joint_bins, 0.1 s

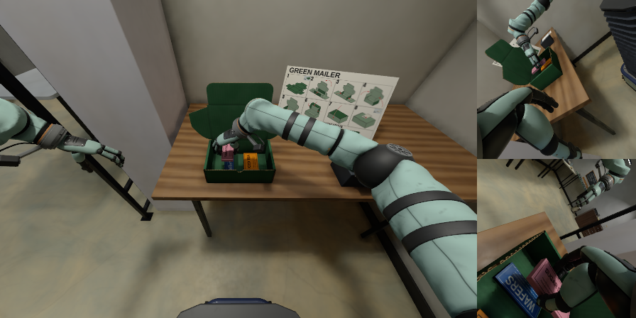R joints 89 32 -63 73 108 -65 -23, 607 42 875, 24 0 -97, 0 100 0, 37, tips 14 12 104, 18 61 105, 4 62 105. L joints 52 89 -36 85 151 -88 -41, 510 404 910, 0 0 -100, -30 95 0, 69, tips 13 2 104, 17 -80 105, 3 -80 105. Torso joints 166. Base. Head 0 34. Camera 201 2 1279, 68 0 -74, 0 -100 0

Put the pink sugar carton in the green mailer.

123 125 127 125 124 132 124 70 128 128 128 128 128 128 128 128 128 128 128 128 128 128 128 128 219 128 128 128 128 128 128 128 128 128 128 128 128 128 128 128
